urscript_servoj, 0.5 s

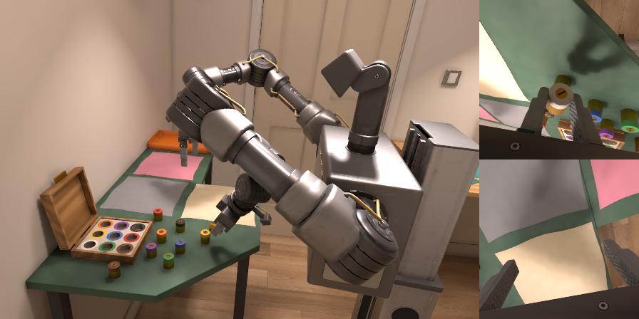R joints 126 29 -128 90 -72 31 145, 569 -304 150, 0 0 -100, 0 -100 0, 110. L joints 121 -10 -110 139 -65 -26 -136, 383 -19 71, 47 -27 -84, 26 95 -16, 28. Torso joints 599. Base. Camera 204 772 642, 15 -90 -40, -98 -19 7
servoj([2.2034, 0.5101, -2.2361, 1.5638, -1.2540, 0.5450, 2.5273]) # right
rq_move(0) # right
servoj([2.1129, -0.1704, -1.9177, 2.4187, -1.1383, -0.4616, -2.3677]) # left
rq_move(190) # left
set_torso([0.599])
set_base([0.000, 0.000, 0.0000])

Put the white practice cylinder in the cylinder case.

servoj([2.1437, -0.0822, -1.8870, 2.3501, -1.1178, -0.3240, -2.1179]) # left
rq_move(254) # left
